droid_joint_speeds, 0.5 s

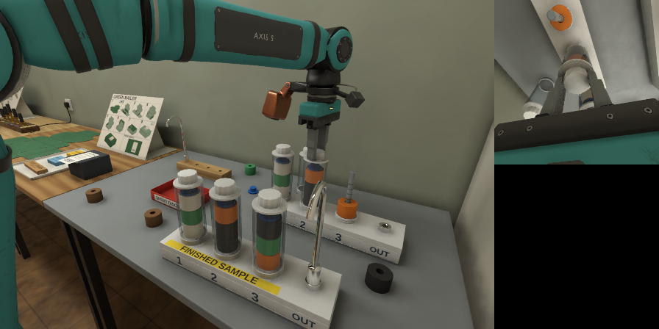R joints 29 9 85 0 86 -101, 665 -331 203, 1 0 -100, -95 30 -1, 36. Camera 83 -430 396, 83 41 -37, 44 -90 -1

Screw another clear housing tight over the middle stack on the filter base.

[0.00, 0.01, -0.01, 0.00, 0.01, 2.09, 0.76]
